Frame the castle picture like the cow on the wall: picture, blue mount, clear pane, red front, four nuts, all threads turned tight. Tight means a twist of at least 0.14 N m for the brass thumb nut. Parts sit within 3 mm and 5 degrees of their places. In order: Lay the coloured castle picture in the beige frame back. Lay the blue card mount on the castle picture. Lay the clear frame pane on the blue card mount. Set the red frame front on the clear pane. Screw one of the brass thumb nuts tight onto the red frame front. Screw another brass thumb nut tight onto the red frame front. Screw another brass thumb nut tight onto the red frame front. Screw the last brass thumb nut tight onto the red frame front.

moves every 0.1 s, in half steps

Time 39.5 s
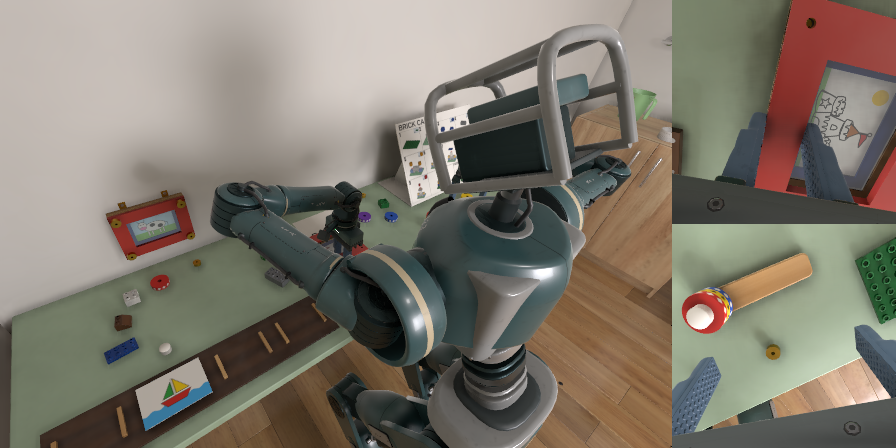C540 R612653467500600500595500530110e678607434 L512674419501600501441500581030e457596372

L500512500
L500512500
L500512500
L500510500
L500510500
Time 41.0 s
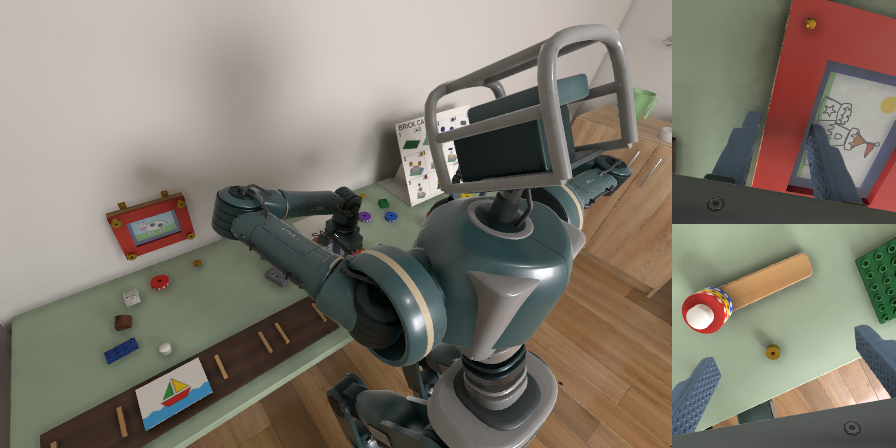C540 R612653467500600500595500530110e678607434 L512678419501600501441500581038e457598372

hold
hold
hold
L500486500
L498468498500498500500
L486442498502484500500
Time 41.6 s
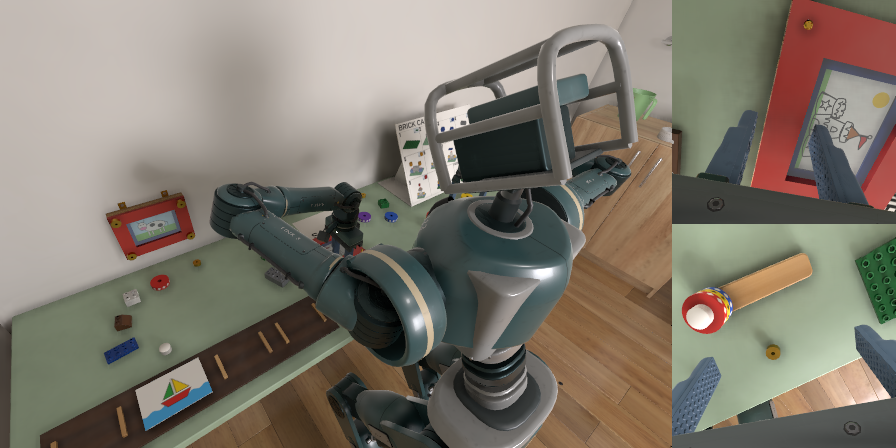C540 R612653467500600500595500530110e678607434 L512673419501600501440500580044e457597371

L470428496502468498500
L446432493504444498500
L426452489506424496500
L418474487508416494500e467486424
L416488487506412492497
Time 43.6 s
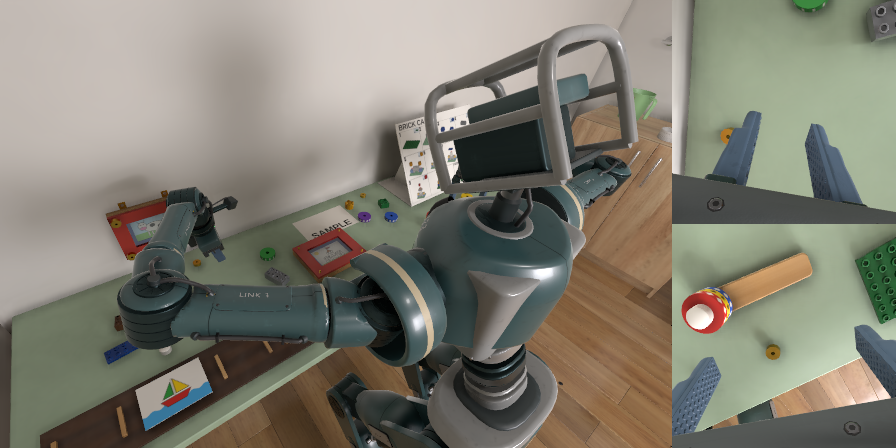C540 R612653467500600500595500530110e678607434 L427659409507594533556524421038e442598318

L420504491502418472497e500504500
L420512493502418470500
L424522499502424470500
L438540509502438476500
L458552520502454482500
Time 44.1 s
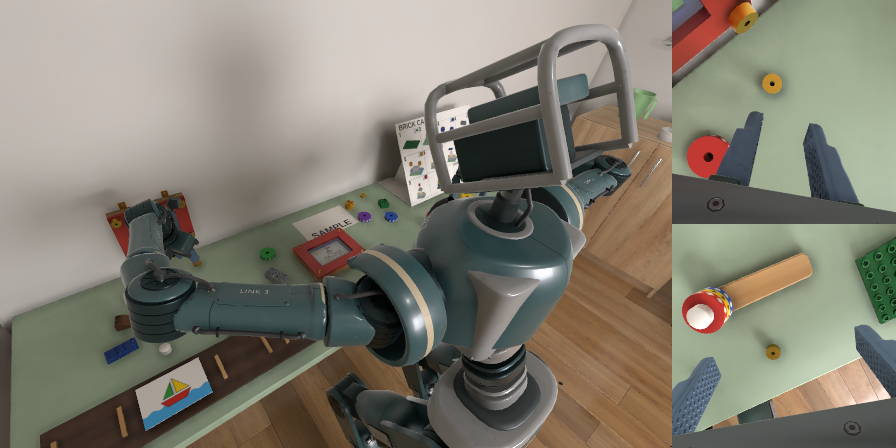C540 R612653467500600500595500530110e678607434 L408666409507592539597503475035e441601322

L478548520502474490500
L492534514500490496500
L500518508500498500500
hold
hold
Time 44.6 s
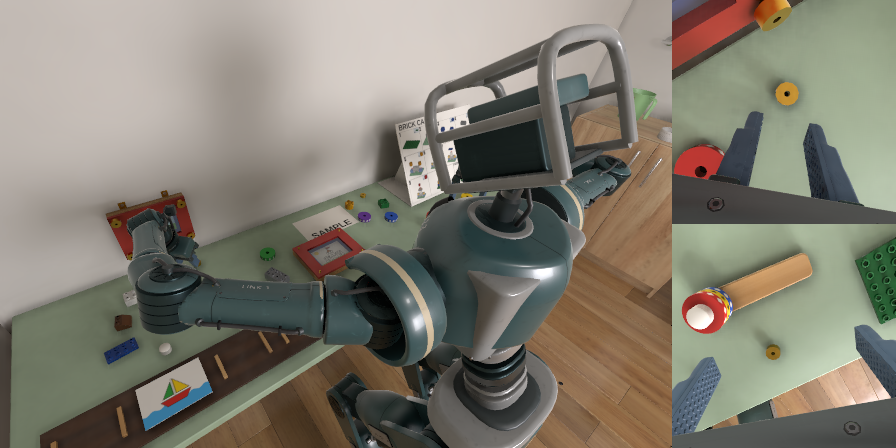C540 R612653467500600500595500530110e678607434 L406672412507591540598500483035e441605327

hold
L502504506500498500500
L504512514500496500500
L506522526500494500500
L506526532502492500500
L504524528
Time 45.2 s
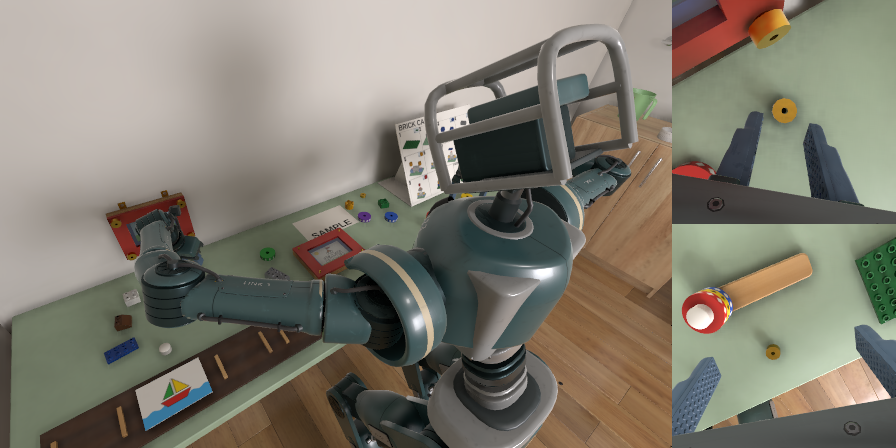C540 R612653467500600500595500530110e678607434 L407676416506591541599500487035e441606332

L502522518500498502500
L502518512
L502516508500498500500
hold
L500502502
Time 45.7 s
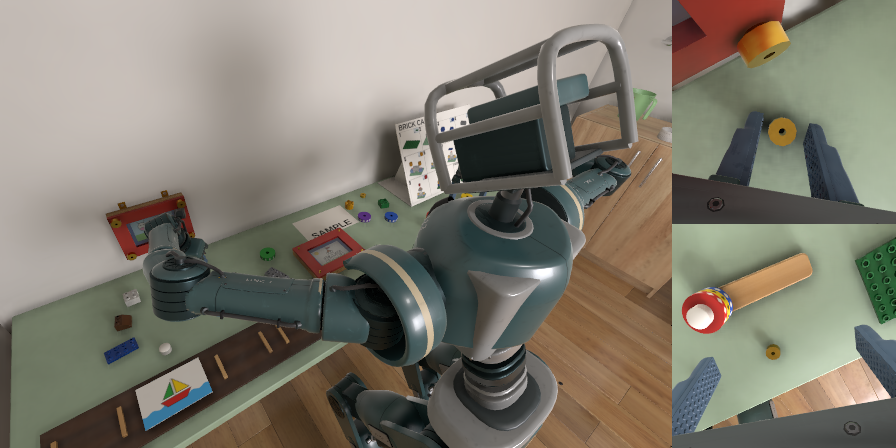C540 R612653467500600500595500530110e678607434 L408680420505591541599500489035e442608335

hold
L500500500500500500484
hold
hold
hold
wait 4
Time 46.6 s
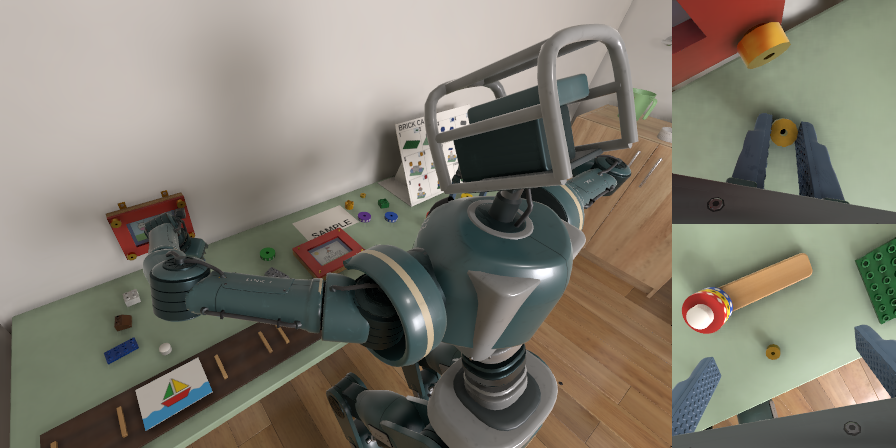C540 R612653467500600500595500530110e678607434 L408680420505591541599500489021e442608335

L498486494
L498468486
L506440476500504500500
L520420470498508500500
L552416479498518500500
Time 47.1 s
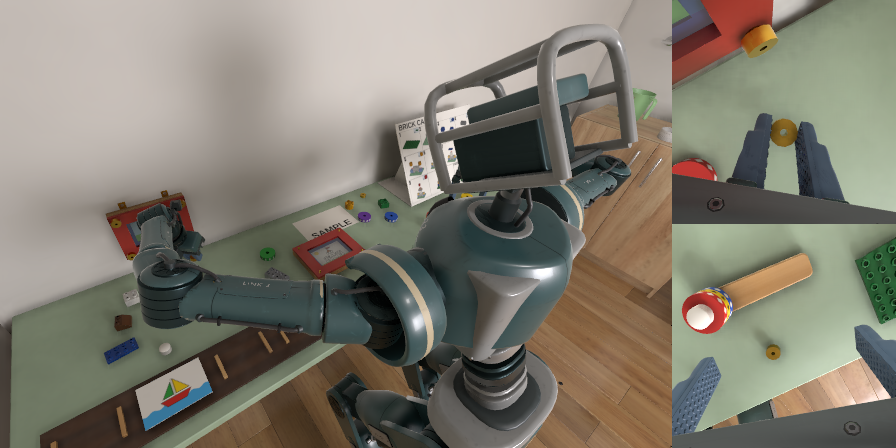C540 R612653467500600500595500530110e678607434 L409669415506591541599500486021e441603328

L586430495496528500500e504462466
L610460513496534500500
L622484527496538500500
L626498535498540500500
L626498537500540498500
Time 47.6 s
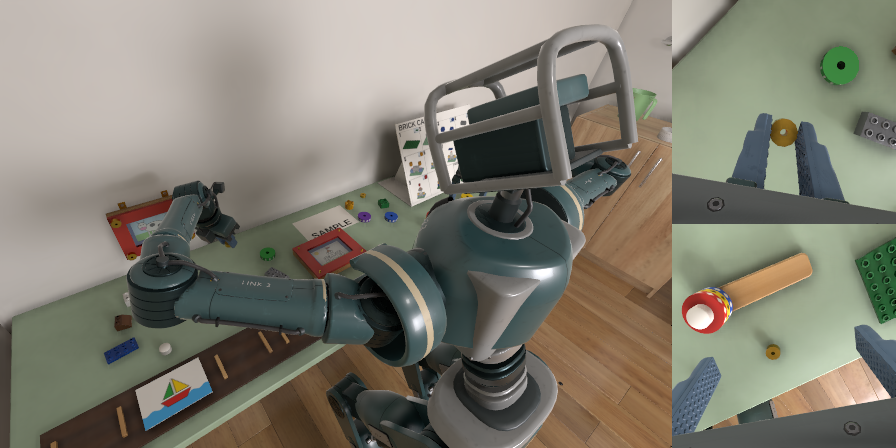C540 R612653467500600500595500530110e678607434 L438659419516592535590501456021e442597326

L628500535500540498500
L628502535502540498500e506488550
L622506535502536496500
L616512535502534496500
L598526533502528496500
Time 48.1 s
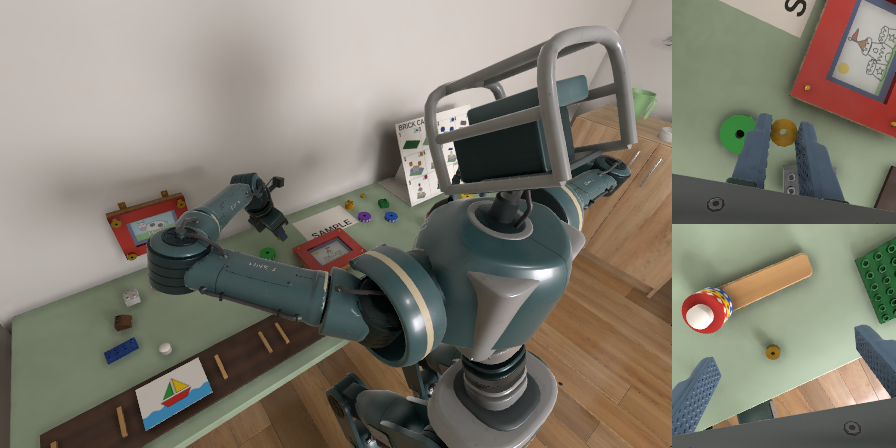C540 R612653467500600500595500530110e678607434 L471660428529592528569500428021e443595340

L576536527502520498500
L548538520502510498500
L526532512502504498500
L508518506
L502506502
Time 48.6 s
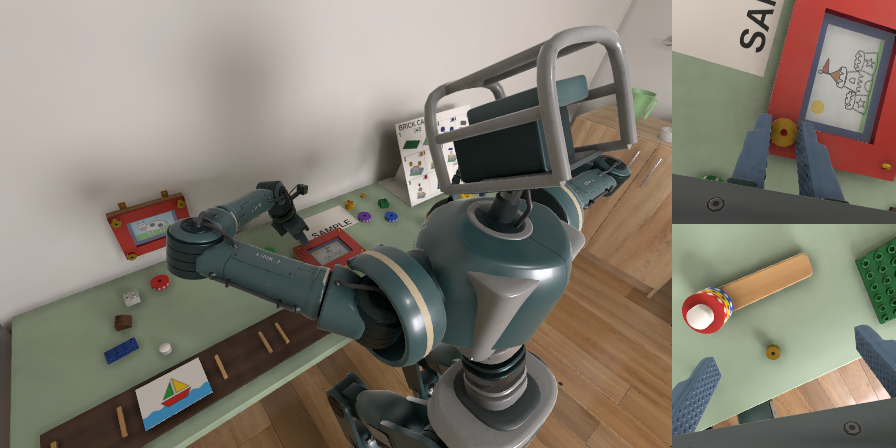C540 R612653467500600500595500530110e678607434 L483668433533591526562500421021e445599348

hold
hold
L492504494
L488508492
L488514492
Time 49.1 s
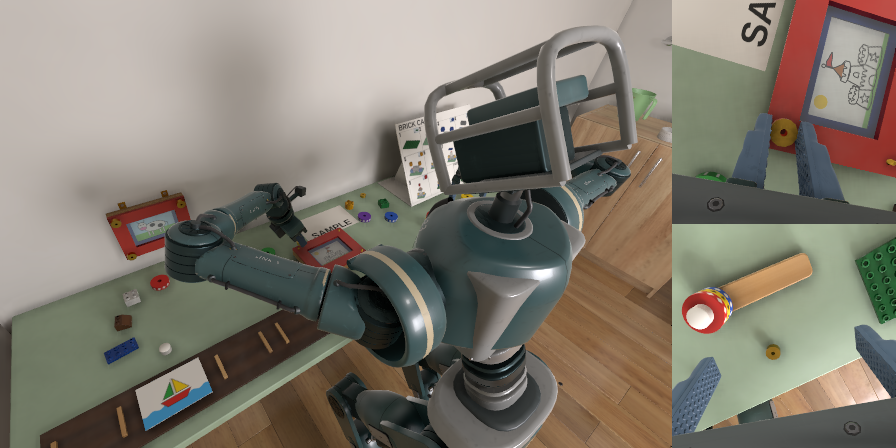C540 R612653467500600500595500530110e678607434 L482669432533591526562500421021e445599347

L490516494
hold
hold
hold
L500502500
L500504500
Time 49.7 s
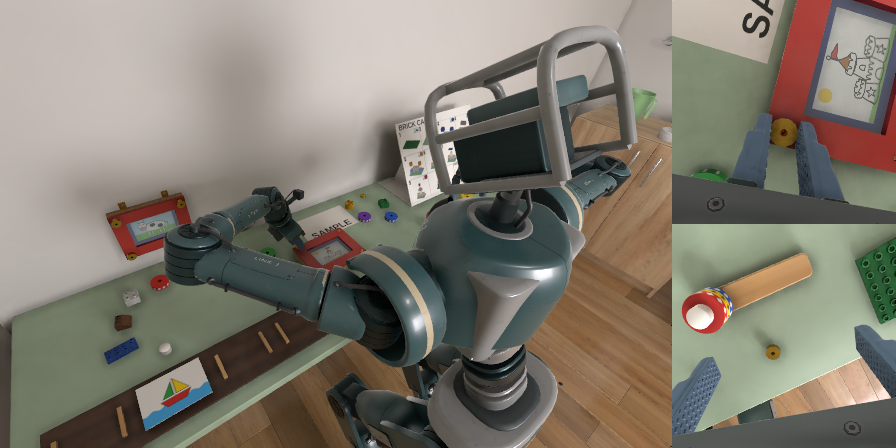C540 R612653467500600500595500530110e678607434 L481672431533591526562500421021e444601347

L500506500500502500500
L500506502
L500506502
L500506500
hold
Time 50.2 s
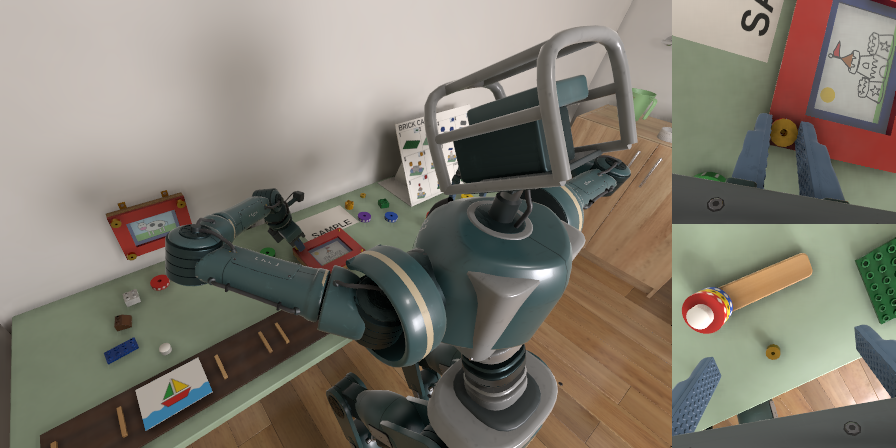C540 R612653467500600500595500530110e678607434 L481673431533591526561500421021e444601347

hold
hold
hold
L500500500500500500511
hold
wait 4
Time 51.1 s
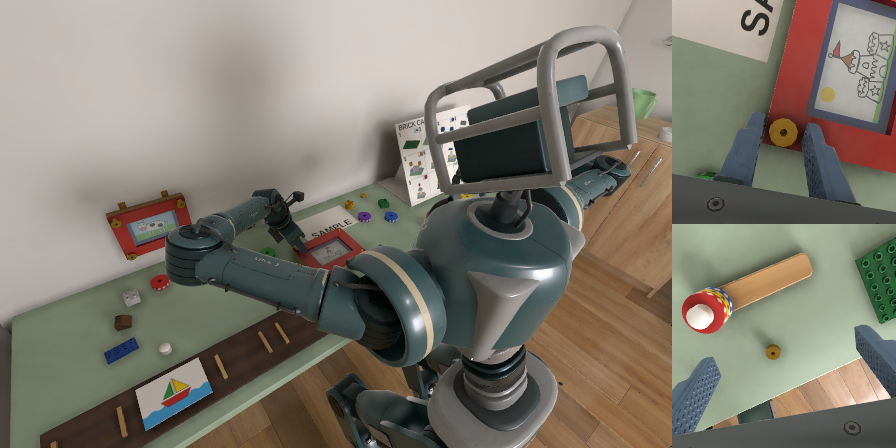C540 R612653467500600500595500530110e678607434 L481673431533591526561500421032e444601347

L500502500494500508500
L500502500486498520496
L500502500476498534500
L498502498470500542500
L496502500474500536500
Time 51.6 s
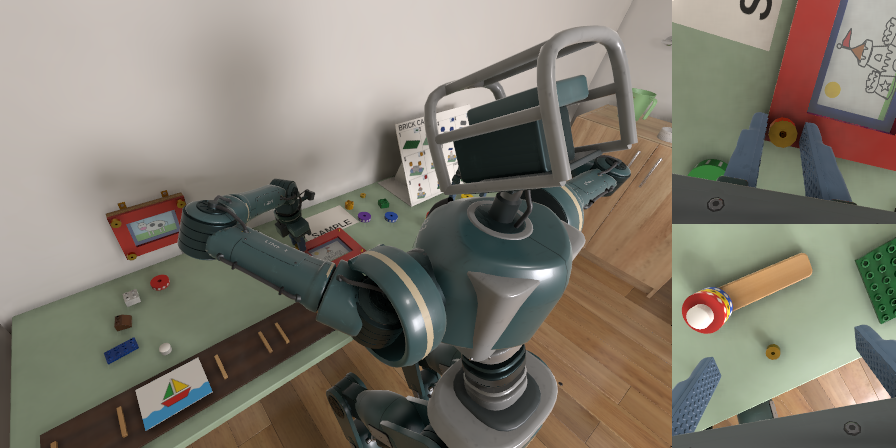C540 R612653467500600500595500530110e678607434 L481674431513599511562501421028e449594358

L496500500480500526500
L498500500490500514500
hold
hold
hold
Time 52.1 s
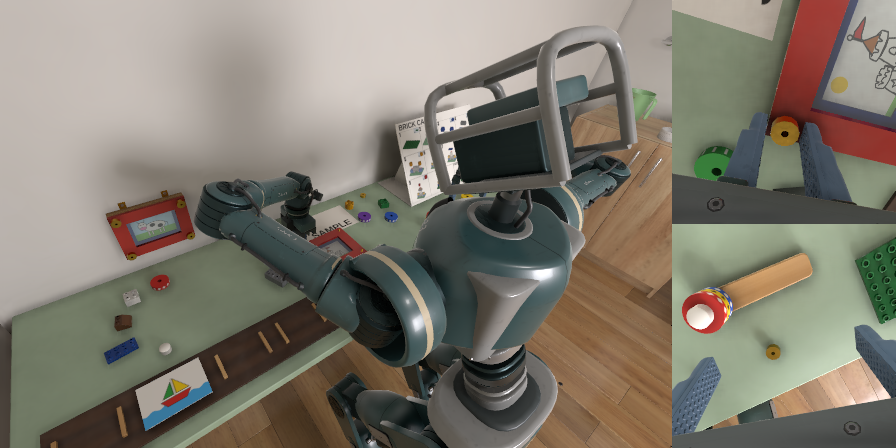C540 R612653467500600500595500530110e678607434 L480674431500600502562501421028e454592365

L500502500500522500489
L500504500500550500500
L500502500500580500500e498504500
L500502500500602500500
L500502500500614502500
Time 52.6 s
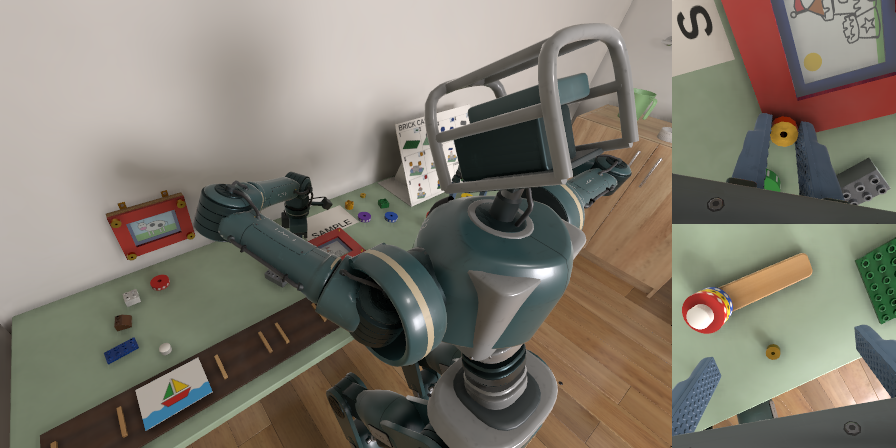C540 R612653467500600500595500530110e678607434 L480674431501600502502502400021e453593365

L500502500500614502500
L500502500500614500500
L500502500500608500500
L500502500500584500500
L500502500500554500500
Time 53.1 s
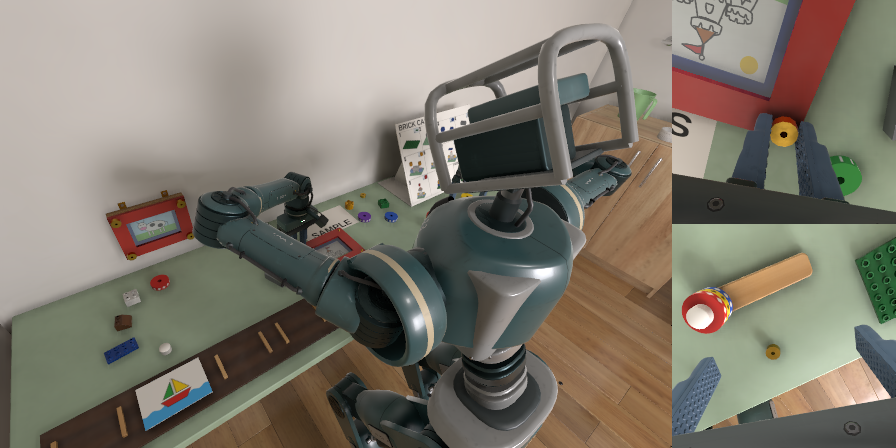C540 R612653467500600500595500530110e678607434 L480674431501600502422502437021e452596364

L500502500500540500500e502496502
L500502500500538500500
L500502500500538500500
L500502500500542500500
L500502500500568502500
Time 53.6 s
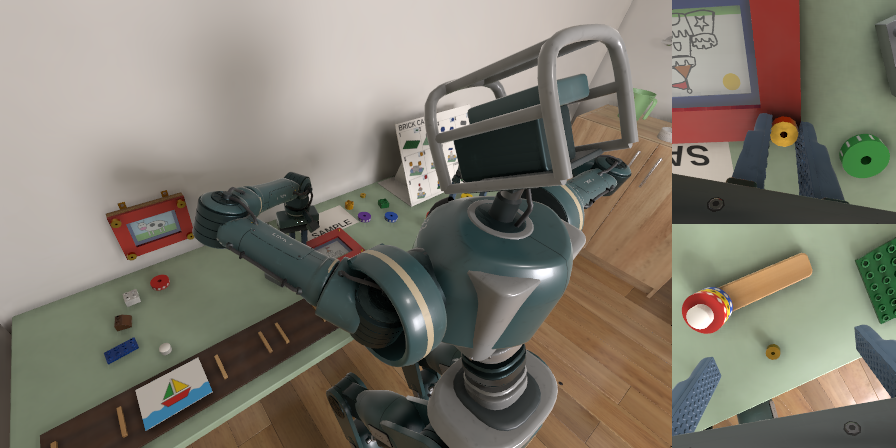C540 R612653467500600500595500530110e678607434 L480674431501600502404501472021e452596364

L500502500500598502500
L500502500500610500500
L500502500500614500500
L500504500500616500500
L500504500500616500500e500506502
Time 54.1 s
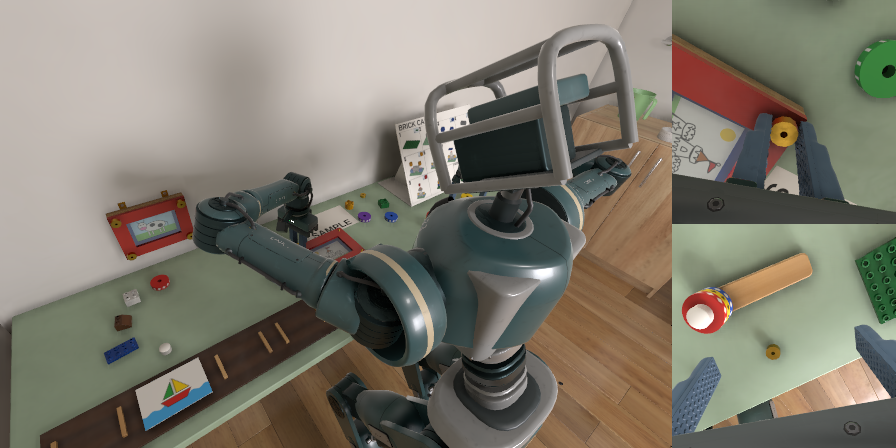C540 R612653467500600500595500530110e678607434 L480674431501600502426499568021e451599363

L500504500498616502500
L502504500500614502500
L502504500500612500500
L502504500498616500500
L502504500498616500500e500502500
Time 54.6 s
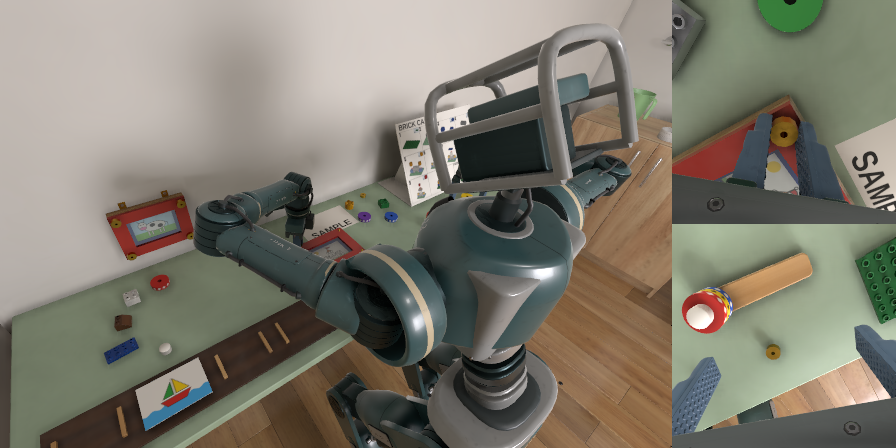C540 R612653467500600500595500530110e678607434 L480674431500600502523498597021e451600363

L502504500500614500500
L502504500500614500500
L502504500498614500500
L500504498498614500500
L500504498500610500500
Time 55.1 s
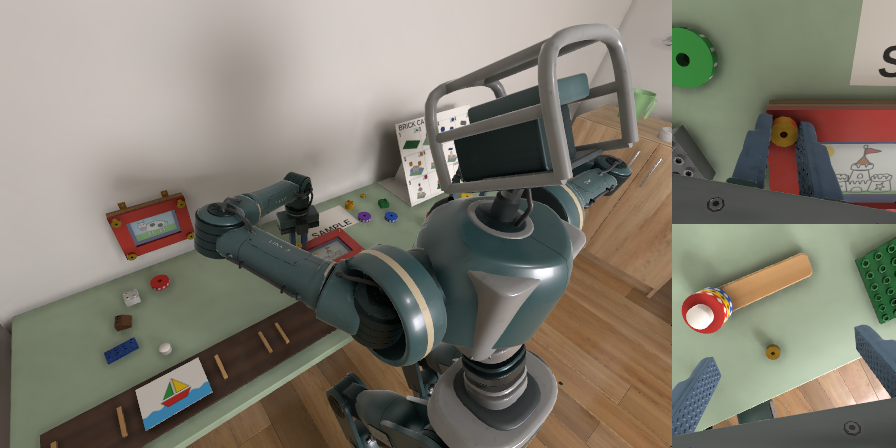C540 R612653467500600500595500530110e678607434 L480674431500600502592499538021e451602363

L500504498500592500500e500500500
L500504500498564500510
L500504500498512500507
L500502500500460500500
L500498500500418500500
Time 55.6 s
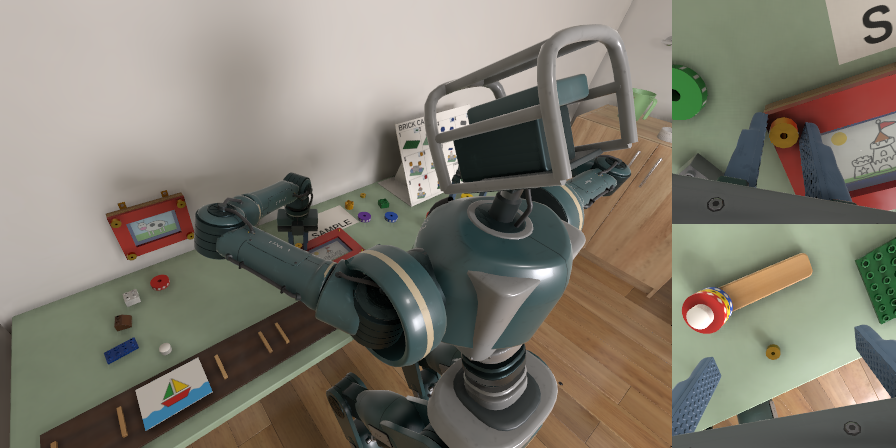C540 R612653467500600500595500530110e678607434 L480675431501600501599499513028e451602363

L500498500500392500500
L500500500500382500500e502492502
L500500500500380500500
L500500500502380500500
L500500500502380500500
